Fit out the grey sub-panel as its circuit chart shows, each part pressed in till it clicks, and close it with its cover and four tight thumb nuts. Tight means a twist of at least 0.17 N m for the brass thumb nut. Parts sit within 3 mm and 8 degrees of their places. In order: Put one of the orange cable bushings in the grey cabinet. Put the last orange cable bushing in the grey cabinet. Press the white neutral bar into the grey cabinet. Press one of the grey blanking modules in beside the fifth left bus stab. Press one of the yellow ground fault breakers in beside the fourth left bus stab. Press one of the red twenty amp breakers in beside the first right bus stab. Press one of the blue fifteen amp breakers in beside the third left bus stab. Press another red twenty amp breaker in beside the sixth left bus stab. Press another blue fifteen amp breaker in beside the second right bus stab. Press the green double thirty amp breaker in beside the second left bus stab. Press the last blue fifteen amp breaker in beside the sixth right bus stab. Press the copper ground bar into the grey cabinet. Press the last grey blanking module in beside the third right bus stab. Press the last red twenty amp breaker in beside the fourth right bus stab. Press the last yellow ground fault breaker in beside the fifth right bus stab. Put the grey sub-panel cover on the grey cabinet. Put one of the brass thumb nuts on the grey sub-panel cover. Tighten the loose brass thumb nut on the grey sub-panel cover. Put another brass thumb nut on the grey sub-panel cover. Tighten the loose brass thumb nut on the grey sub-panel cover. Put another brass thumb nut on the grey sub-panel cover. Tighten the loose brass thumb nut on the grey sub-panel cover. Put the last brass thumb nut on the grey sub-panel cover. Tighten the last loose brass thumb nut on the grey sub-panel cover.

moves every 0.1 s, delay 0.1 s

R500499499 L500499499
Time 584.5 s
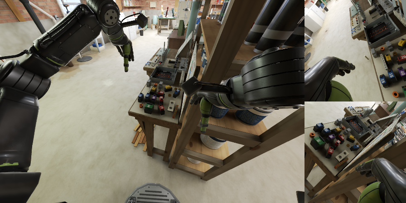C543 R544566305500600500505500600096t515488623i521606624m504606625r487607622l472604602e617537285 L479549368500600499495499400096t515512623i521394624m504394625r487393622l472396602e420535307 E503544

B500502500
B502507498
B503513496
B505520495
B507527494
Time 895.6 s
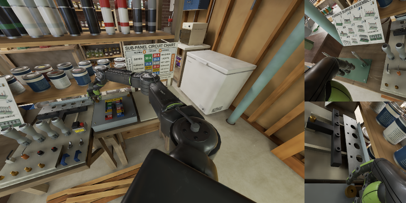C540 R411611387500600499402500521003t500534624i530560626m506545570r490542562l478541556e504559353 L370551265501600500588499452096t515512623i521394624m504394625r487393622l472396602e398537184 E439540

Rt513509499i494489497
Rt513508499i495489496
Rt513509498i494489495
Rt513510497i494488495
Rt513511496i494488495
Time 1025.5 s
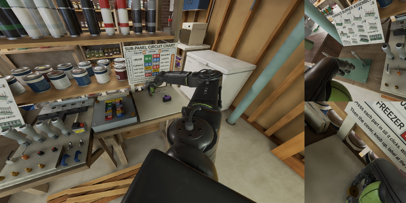C540 R504624420500600500445500584009t515530624i516563626m507543571r490540563l479539557e568552347 L369552264501600500588499452096t515512623i521394624m504394625r487393622l472396602e398537184 E439540

Rt500506499i500493498m500500497r500500497l500500498
Rm500500497l500500498
Rt501507498m500500497r500501498l500501498
Rm500501498
R500497499
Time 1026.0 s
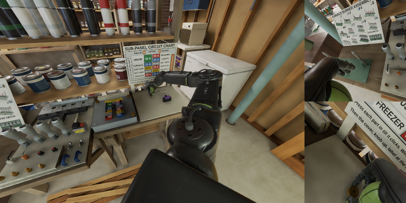C540 R504624420500600500445500584010t515529625i515564626m507544566r490541559l479540553e568552347 L369552264501600500588499452096t515512623i521394624m504394625r487393622l472396602e398537184 E439540

Rr500501499
hold
hold
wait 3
R501487498
R501474498
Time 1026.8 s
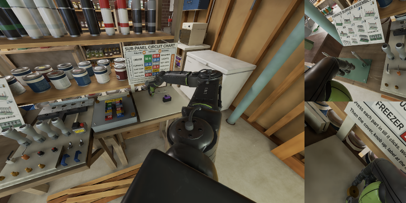C540 R504623420500600500445500584010t515529624i515564626m507545565r490542558l479541553e568552347 L369552264501600500588499452096t515512623i521394624m504394625r487393622l472396602e398537184 E439540

R501459498500499500500
R498451496500496500500
R488454485500486500500e503501499
R475464471500475500500t500508498e500503501
R464478460500469500500t500510498i501491498m500500499r499501499l500501499
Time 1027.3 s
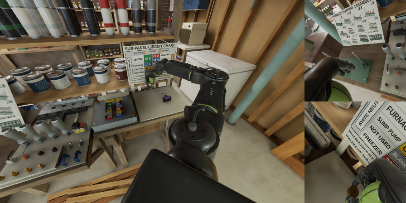C540 R500601416500600500434500575010t515529624i515564626m507545565r490542558l479541553e571551345 L369552264501600500588499452096t515512623i521394624m504394625r487393622l472396602e398537184 E439540

R456490454500468500500t501511497i502490497m500500498r499501498
R453497451500468500500t501512497i502488497l500501499
R454499450500468500500t501513496i502486496l500500499
R454499449500468501500t501515495i502485495m500500499l500500499
R454498450500468501500r500501499
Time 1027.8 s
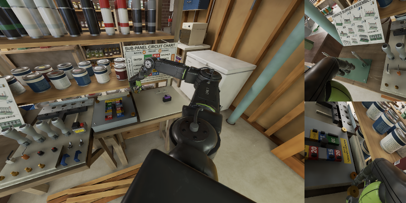C540 R476598391501600500403501524009t515530624i515564626m507545564r490542557l478542552e566552348 L369552265501600500588499452096t515512623i521394624m504394625r487393622l472396602e398537184 E439540

R454499451500468500500t501514496e466502515
R454499451500468500500t501512497i502488496e461500514 Le500498501
R454498450500468501500t501514496i502487496e456500513
R454498450500468501500t502512497i502488497e451503511
R454499450499468500500t501508498i501492498e445504508
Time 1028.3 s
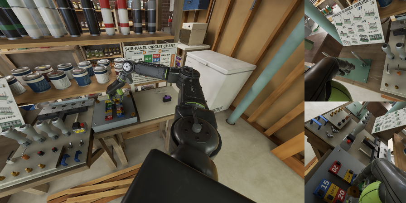C540 R451598364500600500407500464009t515530624i515563625m507545563r490543556l478542551e547553355 L369552265501600500588499452096t515512623i521394624m504394625r487393622l472396602e398537184 E439540

R454500451499469500500t501507498i501493498e441504504
R456504454500470501500t501509498i501491498e441505499
R462510459500472501500t501510497i502489497e443505495
R476515473500479501500t501512497i502488496e459507494
R491516488500487501500t501513497i502486496e479511495
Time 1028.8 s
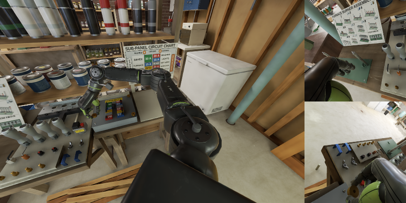C540 R427602340500600500443500418009t515530624i516564626m507545563r490543556l478542551e513556356 L370552265501600500588499452096t515512623i521394624m504394625r487393622l472396602e399537184 E439540

R499510497500494501500t501515496i502485495e491506498
R501504499t501510497i501490497
R501500500500500500500t501506498i501494498
R500497499m500500501r500499501l501500501
R500500498
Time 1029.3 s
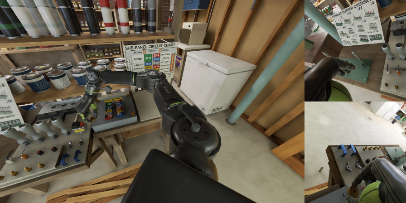C540 R426605339500600500447500415010t515529624i515564625m507545563r490543556l478542551e511557355 L370551265501600500588499452096t515512623i521394624m504394625r487393622l472396602e398536184 E439540

R500505499500500499500m500500502
R500509499
R500509499
R500506499
R501504499
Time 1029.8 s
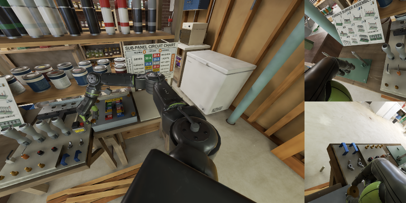C540 R426609339501600499448500415010t515529624i516564625m507545565r490542557l479542552e510559355 L370551265501600500588499452096t515512623i521394624m504394625r487393622l472396602e399537184 E439540

R501504499
R501504499
R500504499
R500502499
R500501499t500508498i501493498r500500501l500499501
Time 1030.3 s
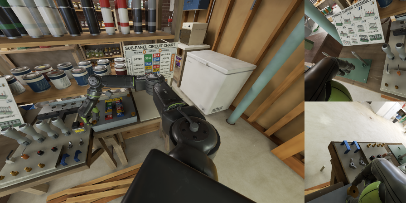C540 R426612339501600499448500415010t516529624i516564625m507545565r490542557l479542552e510560355 L370551265501600500588499452096t515512623i521394624m504394625r487393622l472396602e398537184 E439540

Rt499510498i501491498r500501500
Rt499511498i501490498m500500499l500500499
Rt499512497i501489497r500501498
Rt500514496i502487496m500500498
R500500499500502499500t500515496i502486496
R499499499500511499500
R499498499501521500500
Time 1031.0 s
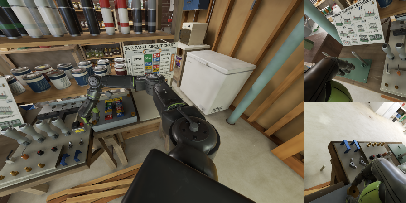C540 R426612339502600499445500417009t516529624i516563625m507545563r490543556l478541551e510560355 L370551265501600500588499452096t515512623i521394624m504394625r487393622l472396602e398537184 E439540

R500498500501532500500
R499499500500539500500
R499499500500535500500e520489503
R499499500500527500500
R499499501500515500500t500513496i501489496m500501500
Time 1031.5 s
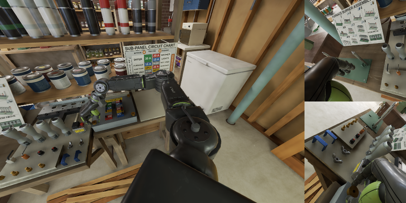C540 R426612339501600499408501461010t516529624i516563626m507544563r490543556l478541551e521558357 L369551265501600500588499452096t515512623i521394624m504394625r487393622l472396602e398537184 E439540

Rt500514496i502488496
Rt500515496i502487496
hold
R501499499500500500500i501488496
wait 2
R500499500
R501499499500500500500
hold
Rt500516495
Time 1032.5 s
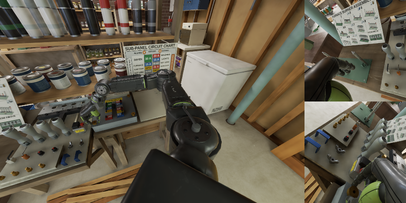C540 R426612339501600499405500469010t515529624i516562625m507545563r490543556l478541551e523556357 L370552265501600500588499452096t515512623i521394624m504394625r487393622l472396602e398537184 E439540

hold
Rt501515496
Rt500507498i500494498
Rt500499500i500499500
Rt500497500i500502500
R500499499t500496500i500503500
hold
Rt500499500
R502498499i500501500m500499505r500500503l501498502
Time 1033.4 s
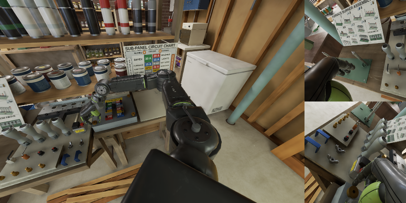C540 R426612339501600499405500469016t515525624i515566625m507545563r490543556l478541551e523556357 L370552265501600500588499452096t515512623i521394624m504394625r487393622l472396602e398537184 E439540

R503497499501500501500t500501500i500501500m500499506r500498506l501498505
R503497500i500501500m499500506r500499504l501498505
Rm499501504r500498505
R500498499501500500500m500500502l500500502
Rm500500502r500499503
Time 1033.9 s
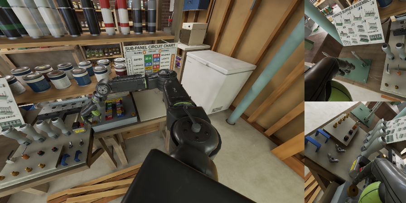C540 R427612339500600500405500469016t515525624i515568626m506545570r490541563l479539556e524556357 L370552265501600500588499452096t515512623i521394624m504394625r487393622l472396602e398537184 E439540

Rt500501500i500499500m500499504r500500503l500500503
R501499498t500505500i500495500r500500502
hold
Rt500505500i500499500
Rt499500500i500497499
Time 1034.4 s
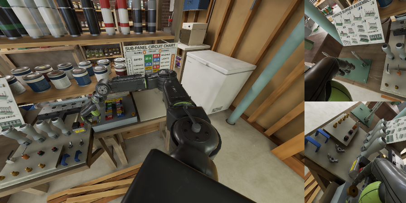C540 R427611339500600500405500469011t515529625i515566626m506544574r490541566l479539560e524556357 L370552265501600500588499452096t515512623i521394624m504394625r487393622l472396602e398537184 E439540

Rt500505499i501492498m500500499r500500499l500500499
Rt501510497i502486496m500500497r500500497l501500498
Rt501514496i502483495l501500497
Rm500500497r500500497
Rm500500497r500500497l501501497
Rm500500497r500500497
Rm500500497r500500497l500500498
Rm500500497r500500497l500500498
hold
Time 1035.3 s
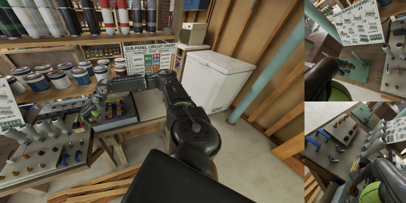C540 R427612339500600500405500469009t515531624i515564625m506544568r490540560l479539554e524556357 L370552265501600500588499452096t515512623i521394624m504394625r487393622l472396602e398537184 E439540

Rm500500497r500501498l500501498
hold
hold
Rm500501498r499501499l500501499
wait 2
Rr500501499l500501499
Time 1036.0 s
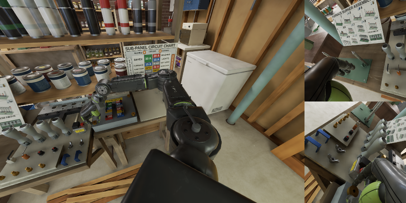C540 R427612339500600500405500469009t515531624i515564625m507545563r490542556l478542551e524556357 L370552265501600500588499452096t515512623i521394624m504394625r487393622l472396602e398537184 E439540

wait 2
Ri502488497m500500501r500500501l500500501
Rt500499499i500501499m500500502r500499502l500499502
Rt499495500i500505500m500500503r500499503
Rt495496500i504503500l501499502
Rt490499500i510500500m500500502r500500502
Rt486505500i513495500m500500502r500500502l501500502
Rt488507500i511493500
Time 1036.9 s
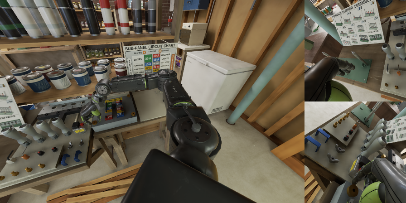C540 R427612339500600500405500469015t510527624i520568625m507545566r490542559l478541553e524556357 L370552265501600500588499452096t515512623i521394624m504394625r487393622l472396602e398537184 E439540

Rt496509500i504492499
Rt505512500i497489498m500500501r500500501
Rt511514498i493486496
Rt514510499i494489497l500500501
Ri495490497m500500501
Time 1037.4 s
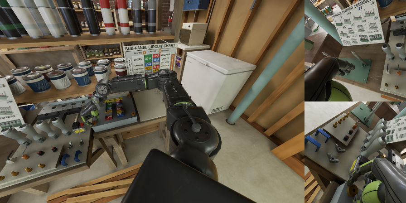C540 R427612339500600500405500469000t501537624i528558625m507545568r490542561l479541555e524556357 L370552265501600500588499452096t515512623i521394624m504394625r487393622l472396602e398537184 E439540

Rt513509498i495490496
Rt512511497r500500501
Rt512512496i494489495
Rt512513496i494488495
Rt512514495i494487495
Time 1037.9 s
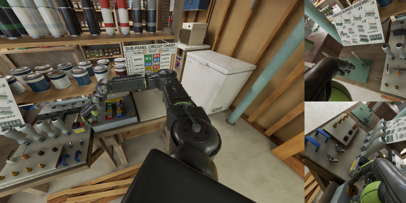C540 R427611339500600500405500469005t506533625i524561626m507545569r490542562l478541556e524556357 L370552265501600500588499452096t515512623i521394624m504394625r487393622l472396602e398537184 E439540

Rt511515495i496486495
Rt510516494
Rt503500500i498501500
Rt501497500i499503500m500500501
Rt501495500i500505500
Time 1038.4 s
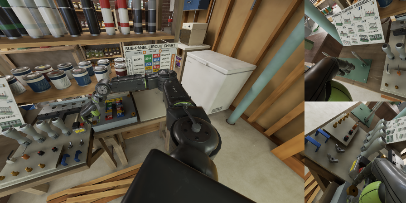C540 R427612339500600500405500469010t514530625i515565626m507545569r490542562l478541556e524556357 L370552265501600500588499452096t515512623i521394624m504394625r487393622l472396602e398537184 E439540

Rt498497499i502503499
Rt492499500i507500500
Rt487504500i512496500
Rt487507500i513493500
Rt493508499i508493499
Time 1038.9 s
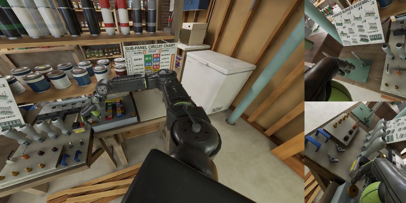C540 R427612339500600500405500469014t507527625i523567626m507545570r490542562l478541556e524556357 L370552265501600500588499452096t515512623i521394624m504394625r487393622l472396602e398537184 E439540

Rt502510499i500491498
Rt509513499i494487497
Rt511514498i492486496
Rt512510499i494490497
Rt513510498
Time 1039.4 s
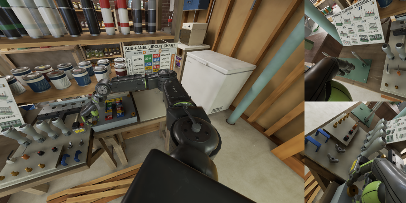C540 R427612339500600500405500469001t502536625i527558625m507545570r490542562l478541556e524556357 L370552265501600500588499452096t515512623i521394624m504394625r487393622l472396602e398537184 E439540

Ri495490496
Rt513512496
Ri494489495
Rt512514495i495488495
Ri495487495
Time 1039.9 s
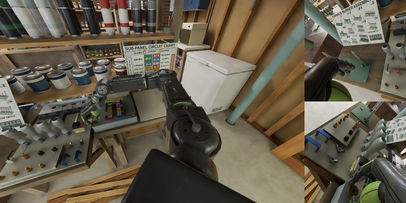C540 R427611339500600500405500469006t508532625i523562626m507545570r490542562l478541556e524556357 L370552265501600500588499452096t515512623i521394624m504394625r487393622l472396602e398537184 E439540

Rt509516494
hold
Rt500499500i498502500
R501499500t498495500i499505500
Rt497495500i500505500
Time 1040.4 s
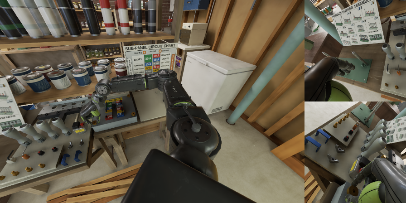C540 R427612339500600500405500469009t517531625i516564626m507545570r490542562l478541556e524556357 L370552265501600500588499452096t515512623i521394624m504394625r487393622l472396602e398537184 E439540

Rt493497500i505502500
Rt488502500i510498500
Rt486506500i513494500
Rt490508499i510493499
Rt498509499i503492499
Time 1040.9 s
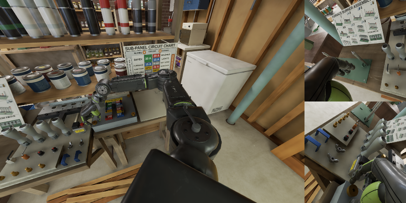C540 R427612339500600500405500469012t504529625i526566626m507545570r490542562l478541556e524556357 L370552265501600500588499452096t515512623i521394624m504394625r487393622l472396602e398537184 E439540

Rt507512499i496488498
Rt511514498i493485496
Rt513509499i494490496
Ri494490496
Rt512509498
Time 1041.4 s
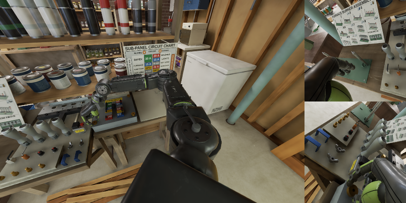C540 R427612339500600500405500469000t503536624i528558625m507545570r490542562l478541556e524556357 L370552265501600500588499452096t515512623i521394624m504394625r487393622l472396602e398537184 E439540

Rt512511497i494489495
Rt512512496i494489495
Rt513513496i494488495
Rt512514495i495487495
hold
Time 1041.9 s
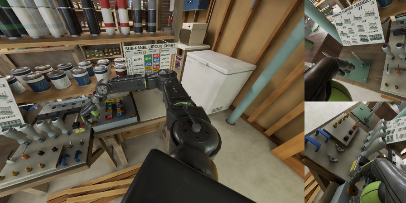C540 R427612339500600500405500469007t509532625i521563626m507545570r490542562l478541556e524556357 L370552265501600500588499452096t515512623i521394624m504394625r487393622l472396602e398537184 E439540

Rt509516494
Rt502499500i498501500
Rt501496500i498503500
Rt500495500i499504500
Rt497497500i503502500
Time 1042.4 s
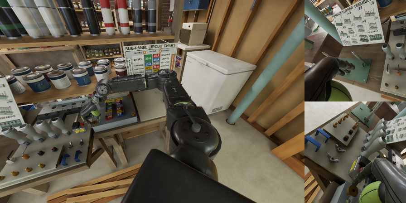C540 R427612339500600500405500469012t515529625i515567626m507545570r490542562l478541556e524556357 L370552265501600500588499452096t515512623i521394624m504394625r487393622l472396602e398537184 E439540

Rt491500500i509500500
Rt487505500i513496500
Rt487507500i512494500
Rt494508499i506492499
Rt503511499i498489498
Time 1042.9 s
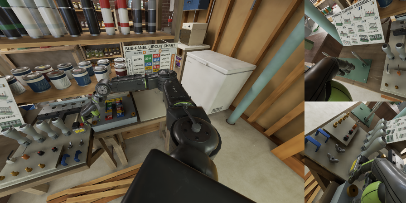C540 R427612339500600500405500469008t500531625i530564626m507545570r490542562l478541556e524556357 L370552265501600500588499452096t515512623i521394624m504394625r487393622l472396602e398537184 E439540

Rt510514498i493486496
Rt512514498i493486496
Rt513509499i495490497
Rt513509498i495491496
Rt513510497i494490495
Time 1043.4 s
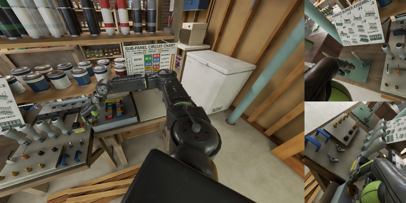C540 R427612339500600500405500469000t503536625i528558625m507545570r490542562l478541556e524556357 L370552265501600500588499452096t515512623i521394624m504394625r487393622l472396602e398537184 E439540

Rt512511496i493490495
Rt512513496i493489495
Rt512514495
Ri496486495
Rt508516494
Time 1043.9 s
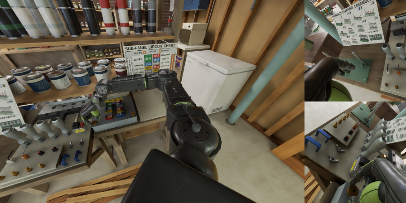C540 R427612339500600500405500469008t511531625i520563626m507545570r490542562l478541556e524556357 L370552265501600500588499452096t515512623i521394624m504394625r487393622l472396602e398537184 E439540

Rt506516494i499485495
Rt499498500i498503500
Rt498495500i499505500
Rt496495500i501505500
Rt492498500i506502500
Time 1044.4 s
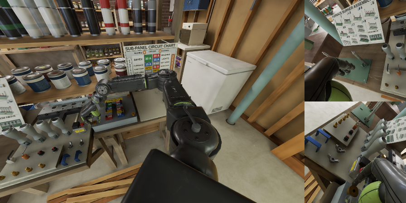C540 R427612339500600500405500469012t516529625i515567626m507545570r490542562l478541556e524556357 L370552265501600500588499452096t515512623i521394624m504394625r487393622l472396602e398537184 E439540

Rt487503500i511497500
Rt486507500i513494500
Rt491508500i509493500
Rt500510499i501491498
Rt509513499i495487497
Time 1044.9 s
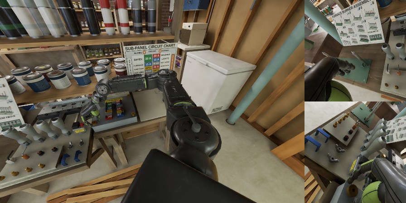C540 R427612339500600500405500469007t500532625i530563626m507545570r490542562l478541556e524556357 L370552265501600500588499452096t515512623i521394624m504394625r487393622l472396602e398537184 E439540

Rt512514497i493485495
Rt513509499i494490497
hold
Rt513509498i494490496
Rt512511497i494489495
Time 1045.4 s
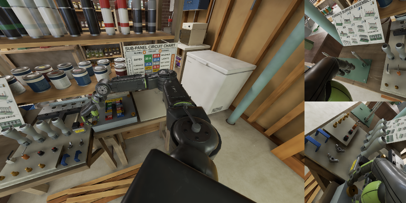C540 R427612339500600500405500469002t504535625i527559626m507545570r490542562l478541556e524556357 L370552265501600500588499452096t515512623i521394624m504394625r487393622l472396602e398537184 E439540

Rt513512496
Rt513513495i495488495
Rt512514495i495487495
Rt511515495
hold
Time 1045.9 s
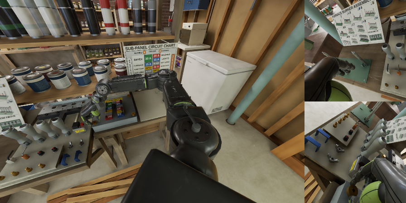C540 R427612339500600500405500469008t511531625i519564626m507545570r490542562l478541556e524556357 L370552265501600500588499452096t515512623i521394624m504394625r487393622l472396602e398537184 E439540

Rt502499500i498501500
Rt501496500i499504500
Rt500495500i500504500
Rt496497499i504502499
R500499499t490501500i510499500
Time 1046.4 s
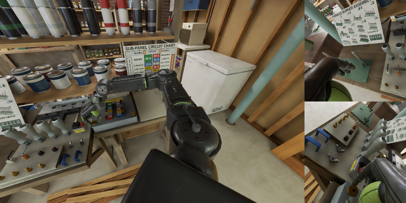C540 R427612339500600500405500469014t515528625i515568626m507545570r490542562l478541556e524556357 L370552265501600500588499452096t515512623i521394624m504394625r487393622l472396602e398537184 E439540

Rt486505500i513495500
Rt487507500i511493500
Rt495509499i504492499
Rt505512499i497489498
Rt512515498i493486496
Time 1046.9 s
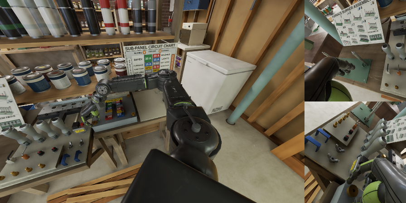C540 R427612339500600500405500469005t499533625i530562625m507545570r490542562l478541556e524556357 L370552265501600500588499452096t515512623i521394624m504394625r487393622l472396602e398537184 E439540

Rt514510499i494489497
hold
Rt513510498i495490496
Rt512511497i494489495
Rt513512496i494489495
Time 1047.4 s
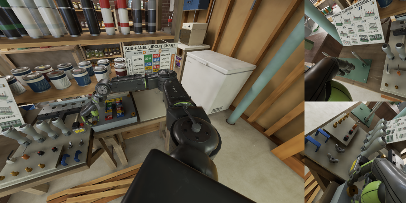C540 R427612339500600500405500469003t505534625i526559625m507545570r490542562l478541556e524556357 L370552265501600500588499452096t515512623i521394624m504394625r487393622l472396602e398537184 E439540

Rt512513495i494489495
Rt512515495i495488495
Ri496487495
Rt508516494i497486495
Rt501500499i497501500
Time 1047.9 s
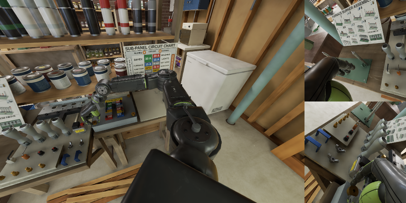C540 R427612339500600500405500469008t514531625i519563625m507545570r490542562l478541556e524556357 L370552265501600500588499452096t515512623i521394624m504394625r487393622l472396602e398537184 E439540

Rt499497499i498503500
Rt498495500i499505500
Rt496497500i502503500
Rt491499500i507501500
Rt487504500i512497500
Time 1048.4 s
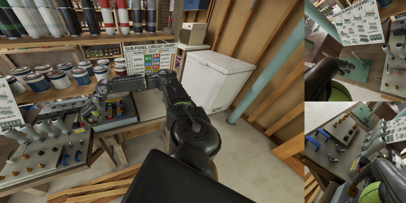C540 R427612339500600500405500469015t515527624i516568625m507545570r490542562l478541556e524556357 L370552265501600500588499452096t515512623i521394624m504394625r487393622l472396602e398537184 E439540

Rt487507500i513494500
Rt493508500i508493500
Rt502511499i500490498
Rt509514498i494486496
Rt511514497i492485495
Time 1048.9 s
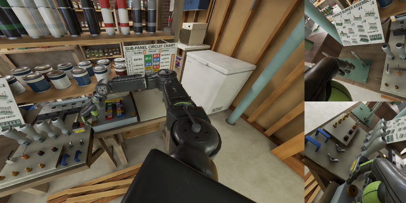C540 R427612339500600500405500469003t501535624i530560625m507545570r490542562l478541556e524556357 L370552265501600500588499452096t515512623i521394624m504394625r487393622l472396602e398537184 E439540

Rt512509499i494490497
Rt513509499
Rt513510498i495490496
Rt513511497i495489495
Rt513512496i494489495
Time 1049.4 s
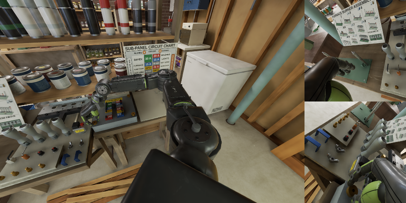C540 R427612339500600500405500469003t505534625i526560626m507545570r490542562l478541556e524556357 L370552265501600500588499452096t515512623i521394624m504394625r487393622l472396602e398537184 E439540

Rt513513495
Rt512515495i495487495
hold
Ri498485495
Rt502498499i498502500
